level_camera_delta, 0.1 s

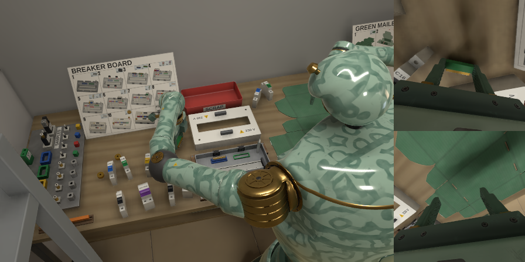R 444 797 842, -1 100 -1, 97 1 -25, 83. L -121 937 796, 0 100 0, 32 0 95, 55. Base. Camera 1761, -3 74 67, 100 5 0

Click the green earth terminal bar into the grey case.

R472475496494529507474 L530457497497487487489 B500500500
